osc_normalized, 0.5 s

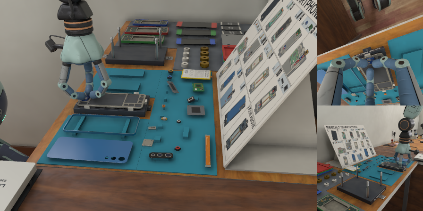R 308 -48 23, 5 -6 -100, 77 64 0, 13, tips 0 -15 134, 12 7 133, -12 7 133. Base. Camera 559 -768 399, -11 87 -47, 99 12 0

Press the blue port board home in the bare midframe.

[-0.008, -0.036, -0.011, -0.126, 0.041, -0.124, 0.83, 0.000, 0.002, -0.008, 0.000, 0.000, 0.000, 0.000, 0.000, 0.000, 0.000, 0.000, 0.000]
